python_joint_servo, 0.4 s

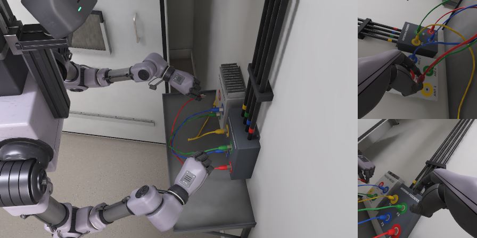R joints -2 -6 130 60 -59 -50, 490 -59 275, 58 60 -55, 34 44 83, 13, tips 15 27 125, 22 67 126, 5 43 74, -11 40 66, -27 38 59. L joints -7 31 122 50 -43 -58, 520 300 182, 70 6 -71, -42 84 -34, 2, tips 13 -35 124, 21 -58 125, 5 -45 63, -12 -43 56, -28 -40 50. Torso joints 557. Base. Camera 379 -616 1211, 4 62 -79, 100 -8 -1
right.servo_j([-0.034, -0.104, 2.271, 1.052, -1.037, -0.870])
right.gripper.move(0.013)
right.move_thumb(0.015, 0.027, 0.125)
right.move_index(0.022, 0.067, 0.126)
right.move_middle(0.005, 0.043, 0.074)
right.move_ring(-0.011, 0.040, 0.066)
right.move_little(-0.027, 0.038, 0.059)
left.servo_j([-0.117, 0.546, 2.135, 0.877, -0.758, -1.014])
left.gripper.move(0.002)
left.move_thumb(0.013, -0.035, 0.124)
left.move_index(0.021, -0.058, 0.125)
left.move_middle(0.005, -0.045, 0.063)
left.move_ring(-0.012, -0.043, 0.056)
left.move_little(-0.028, -0.040, 0.050)
torso.move(0.557)
base.move(0.000, 0.000, 0.000)

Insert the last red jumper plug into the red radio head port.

right.servo_j([-0.036, -0.106, 2.272, 1.051, -1.038, -0.871])
right.gripper.move(0.014)
right.move_thumb(0.014, 0.027, 0.125)
right.move_index(0.022, 0.066, 0.126)
left.servo_j([0.080, 0.607, 1.999, 1.299, -0.886, -1.302])
left.gripper.move(0.000)
left.move_thumb(0.019, -0.058, 0.115)
left.move_index(0.019, -0.035, 0.115)
